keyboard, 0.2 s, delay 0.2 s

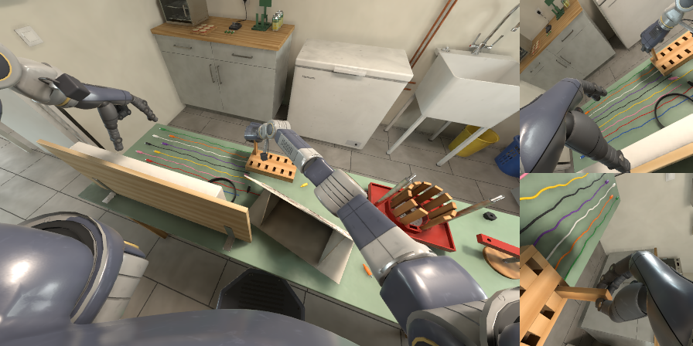R -19 579 611, 14 83 54, -95 -4 30, 7, tips 15 36 125, 24 58 125, 6 58 126, -10 41 64, -22 39 58. L -318 298 349, 0 100 0, -33 0 -95, 96, tips 15 12 123, 23 -106 124, 6 -106 125, -10 -40 66, -21 -39 60. Base. Camera 1469, 0 81 58, 100 0 0

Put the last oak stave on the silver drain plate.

R> r9 x7 index 0 -1 -1 ring 0 0 -1 little 0 0 -1
